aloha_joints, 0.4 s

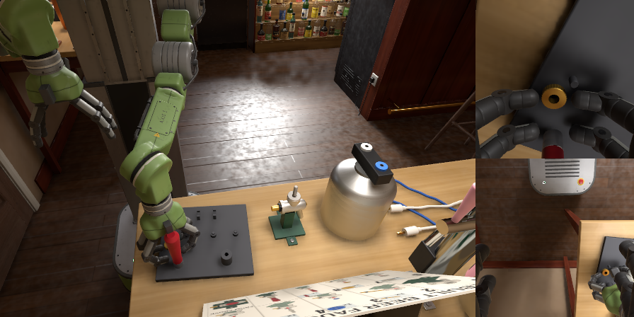R joints -31 -59 95 81 108 161 50, 313 -57 254, 0 0 -100, 0 100 0, 126, tips 18 -74 147, 18 74 147, -18 74 147, -18 -74 147. L joints -14 -15 57 41 22 -91 -27, 496 111 12, 13 5 -99, -35 94 0, 28, tips 18 22 130, 18 -22 130, -18 -22 131, -18 22 130. Torso joints 833. Base. Camera 888 189 644, -73 15 -67, 20 98 0
[-0.251, -0.258, 0.990, 0.715, 0.391, -1.588, -0.473, 0.22, 0.018, 0.022, 0.130, 0.018, -0.022, 0.130, -0.018, -0.022, 0.131, -0.018, 0.022, 0.130, -0.546, -1.032, 1.664, 1.415, 1.892, 2.811, 0.868, 1.00, 0.018, -0.074, 0.147, 0.018, 0.074, 0.147, -0.018, 0.074, 0.147, -0.018, -0.074, 0.147, 0.833, 0.000, 0.000, 0.000]

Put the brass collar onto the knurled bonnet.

[-0.252, -0.259, 0.989, 0.715, 0.389, -1.584, -0.473, 0.16, 0.018, 0.017, 0.130, 0.018, -0.018, 0.130, -0.018, -0.017, 0.131, -0.018, 0.015, 0.130, -0.546, -1.031, 1.664, 1.414, 1.893, 2.811, 0.867, 1.00, 0.018, -0.074, 0.147, 0.018, 0.074, 0.147, -0.018, 0.074, 0.147, -0.018, -0.074, 0.147, 0.833, 0.000, 0.000, 0.000]
